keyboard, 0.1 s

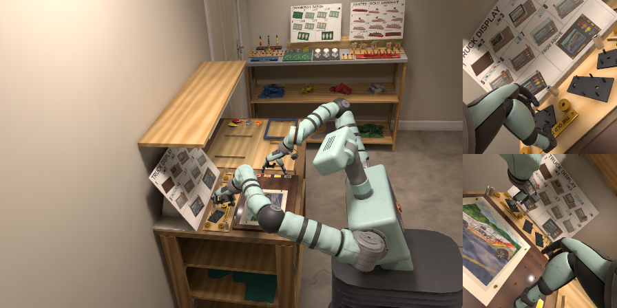R 89 974 1393, 0 100 0, -98 0 21, 61, tips 13 -11 103, 13 89 104, 5 37 62. L -138 1037 1267, -9 100 2, 98 9 -19, 24, tips 14 -13 91, 14 -63 92, 5 -37 62. Base. Camera 1085, -5 53 85, 100 10 0

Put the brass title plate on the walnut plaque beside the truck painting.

R> x1 L> d2 f1 w1 l1 x8 index 0 2 0
